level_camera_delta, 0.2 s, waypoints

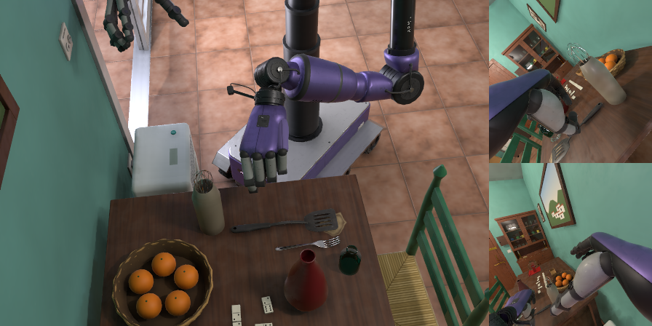R -325 981 1266, 49 50 -71, -68 -28 -67, 168, tips 26 -19 216, 37 182 218, 7 183 219, -22 184 213, -49 181 180. L -47 1321 934, 2 92 -40, 22 38 90, 11, tips 29 -56 196, 30 -109 198, 11 -76 130, -17 -70 115, -37 -68 104. Camera 1460, -5 79 61, 100 7 0

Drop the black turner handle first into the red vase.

R500500500500500500500t500500500 L531521484508490512501t500500500i500501501m500500500r500500499l500500499
